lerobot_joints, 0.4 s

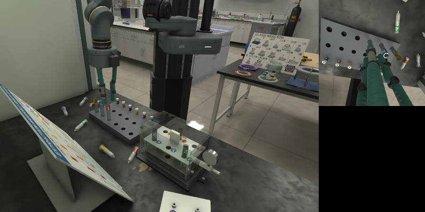R joints 66 -20 40 122 -5 20 -62, 348 -371 133, 1 0 -100, 18 -98 0, 28. Torso joints 865. Camera 1062 -300 485, -86 17 -48, 17 98 5
{"j1.pos": 65.6, "j2.pos": -19.9, "j3.pos": 40.0, "j4.pos": 122.0, "j5.pos": -4.6, "j6.pos": 20.4, "j7.pos": -62.0, "grip.pos": 22, "t1.pos": 864.7}

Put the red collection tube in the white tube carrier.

{"j1.pos": 65.1, "j2.pos": -19.7, "j3.pos": 42.2, "j4.pos": 121.8, "j5.pos": -5.0, "j6.pos": 18.2, "j7.pos": -60.3, "grip.pos": 22, "t1.pos": 864.7}
